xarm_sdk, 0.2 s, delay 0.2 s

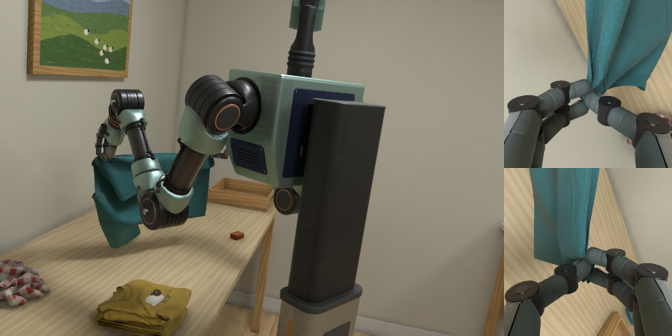R 549 -168 356, 62 28 -73, 76 4 65, 0, tips 0 -6 143, 12 6 145, -12 7 145. L 596 215 358, 67 -8 -74, -74 9 -67, 0, tips 0 5 142, 12 -6 144, -12 -6 145. Base. Camera -707 887 646, 69 -70 -19, -69 -72 12
right.set_servo_cartesian([549.3, -168.5, 356.1, 138.3, -10.9, 102.6])
right.set_gripper_position(0)
right.move_thumb(0.0, -5.9, 142.6)
right.move_index(11.5, 6.0, 144.6)
right.move_middle(-11.5, 7.2, 144.8)
left.set_servo_cartesian([595.9, 214.5, 357.5, -137.9, 0.1, -97.2])
left.set_gripper_position(0)
left.move_thumb(0.0, 5.3, 142.4)
left.move_index(11.5, -5.6, 144.3)
left.move_middle(-11.5, -6.1, 144.8)
base.move(0.0, 0.0, 0.0)

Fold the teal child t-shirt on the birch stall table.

right.set_servo_cartesian([553.6, -174.0, 322.9, 143.1, -9.4, 98.4])
right.move_thumb(0.0, 12.1, 132.3)
right.move_index(11.5, -8.1, 137.0)
right.move_middle(-11.5, -8.5, 137.1)
left.set_servo_cartesian([612.8, 207.0, 323.5, -141.5, 0.1, -98.7])
left.set_gripper_position(1)
left.move_thumb(0.0, -12.8, 131.4)
left.move_index(11.5, 9.0, 137.1)
left.move_middle(-11.5, 8.4, 137.2)
